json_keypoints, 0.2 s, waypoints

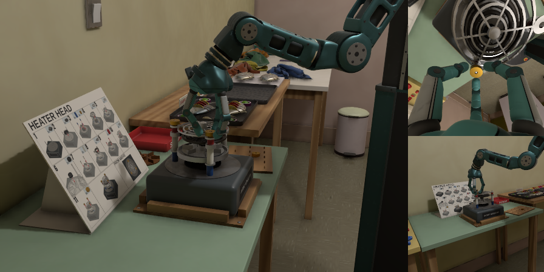R 475 -311 204, 0 0 -100, -67 74 0, 34, tips 0 -25 152, 22 13 152, -21 12 152. Base. Camera 1310 316 517, -75 -58 -30, -61 79 1
{"arm": {"points": [474.8, -311.1, 324.5, 493.1, -330.9, 204.5, 457.1, -291.1, 204.4], "thumb": [0.0, -25.0, 152.3], "index": [22.2, 12.8, 152.3], "middle": [-21.4, 12.4, 151.9]}, "base": [0.0, 0.0, 0.000]}

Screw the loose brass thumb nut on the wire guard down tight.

{"arm": {"points": [474.9, -311.2, 324.5, 493.1, -331.1, 204.5, 457.1, -291.3, 204.5], "thumb": [0.0, -24.0, 152.3], "index": [21.7, 12.5, 152.1], "middle": [-21.2, 11.9, 151.9]}}
